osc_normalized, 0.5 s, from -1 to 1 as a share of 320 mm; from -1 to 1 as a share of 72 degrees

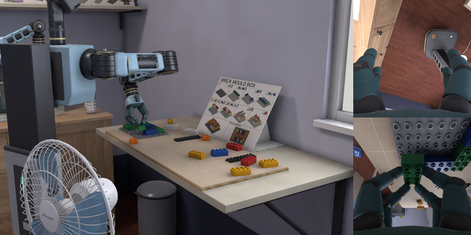R 368 -151 78, -19 -42 -89, 90 -43 1, 25, tips 19 -20 130, 19 21 131, -19 12 131, -19 -11 132. L 286 421 298, 0 0 -100, 0 -100 0, 112, tips 19 66 131, 19 -66 131, -19 -66 131, -19 66 131. Base. Camera -1062 -1314 510, 81 54 -22, 55 -83 -1

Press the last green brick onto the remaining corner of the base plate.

[0.002, 0.002, -0.007, 0.000, 0.001, 0.008, 0.82, 0.000, 0.000, 0.000, 0.000, 0.000, 0.000, 0.000, 0.000, 0.000, 0.000, 0.000, 0.000, -0.001, -0.001, 0.001, 0.000, 0.000, 0.000, -1.00, 0.000, 0.000, 0.000, 0.000, 0.000, 0.000, 0.000, 0.000, 0.000, 0.000, 0.000, 0.000, 0.000, 0.000, 0.000]
